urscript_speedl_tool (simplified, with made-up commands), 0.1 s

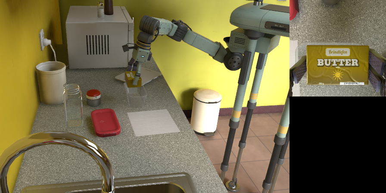R -35 540 1237, -27 96 -5, -21 0 98, 96. Camera 647, 2 46 89, 100 -4 0

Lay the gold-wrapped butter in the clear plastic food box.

speedl(in_tool([-0.022, -0.037, 0.003, -0.02, 0.00, 0.04]), a=5)
rq_move(54)
